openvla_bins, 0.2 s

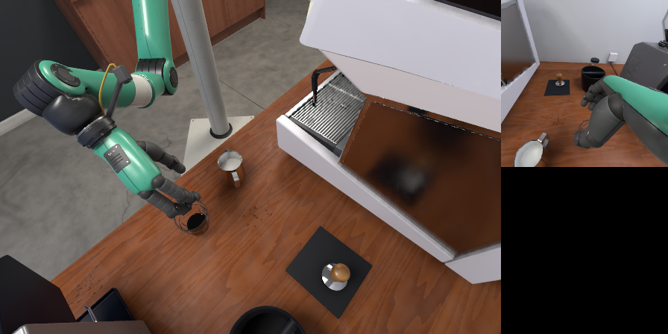R -143 34 507, 45 31 84, 41 76 -50, 62, tips 21 17 153, 34 98 155, 9 100 155. Camera 630, -7 -53 -85

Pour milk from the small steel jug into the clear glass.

150 134 160 135 135 104 95 128 132 128 128 122 128 128 122 128
